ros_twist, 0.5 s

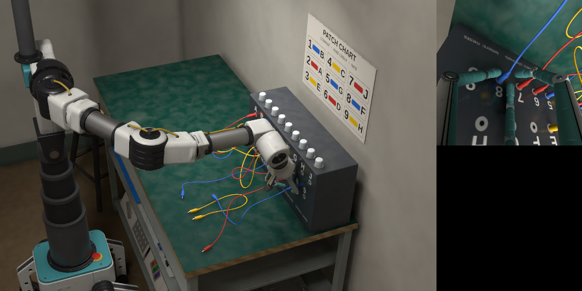R 707 -476 125, 40 34 -85, -17 94 30, 24, tips 0 -23 198, 15 9 198, -12 9 198. Base. Camera -80 -1931 1489, 28 76 -59, 94 -35 0

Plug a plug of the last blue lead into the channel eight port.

twist: {linear: {x: -0.074, y: 0.001, z: 0.059}, angular: {x: -0.04, y: 0.00, z: 0.16}}
gripper: {position: 0.030}
thumb: {thumb_x: 0.000, thumb_y: 0.010, thumb_z: 0.001}
index: {index_x: 0.003, index_y: 0.001, index_z: 0.002}
middle: {middle_x: -0.008, middle_y: 0.001, middle_z: 0.002}
cmd_vel: {linear: {x: 0.000, y: 0.000}, angular: {z: 0.000}}
